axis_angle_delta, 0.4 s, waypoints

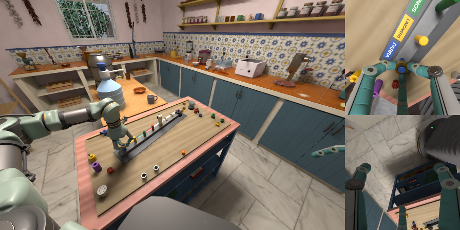R 396 -381 268, 0 0 -100, 0 100 0, 142, tips 0 -82 147, 71 41 147, -71 41 147. L 406 412 87, 0 0 -100, 64 -76 0, 23, tips 0 20 146, 21 -12 146, -13 -7 145. Base. Head 19 36. Camera 108 28 589, 76 26 -59, 32 -95 0

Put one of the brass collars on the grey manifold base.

left position: 0.0 0.0 -2.7; gripper: 0.8; thumb: 0.0 -0.3 -0.1; index: -0.6 0.4 -0.3; middle: 0.4 0.2 -0.2
base: 0.0 0.0 0.0
